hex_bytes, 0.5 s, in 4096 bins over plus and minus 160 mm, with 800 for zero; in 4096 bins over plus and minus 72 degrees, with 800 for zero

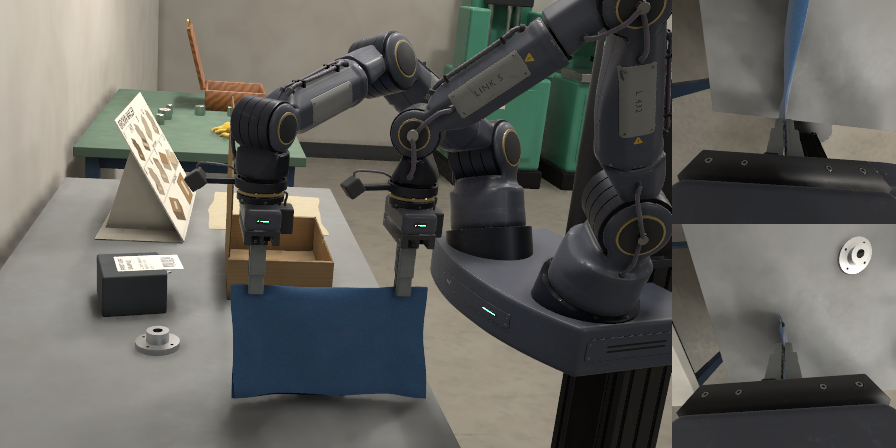R -79 417 1086, 0 100 -1, -17 1 99, 2. L 127 415 1114, 0 100 -1, -16 1 99, 2. Base. Camera 1392, 2 28 96, 100 -8 0

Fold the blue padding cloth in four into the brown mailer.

7F6B0DA528717FB7FFF337EDB14A4B869805801F35800800800
